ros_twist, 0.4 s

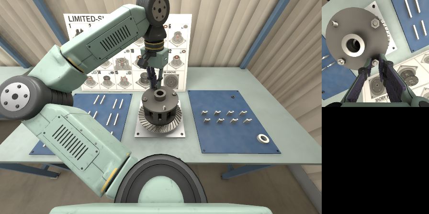R 612 21 165, 0 0 -100, 50 87 0, 17. Base. Head 0 50. Camera 233 0 460, 64 0 -77, 0 -100 0

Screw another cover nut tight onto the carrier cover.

twist: {linear: {x: 0.000, y: -0.001, z: 0.000}, angular: {x: 0.00, y: 0.00, z: -0.17}}
gripper: {position: 0.028}
cmd_vel: {linear: {x: 0.000, y: 0.000}, angular: {z: 0.000}}
head: {pan: 0.00, tilt: 0.00}
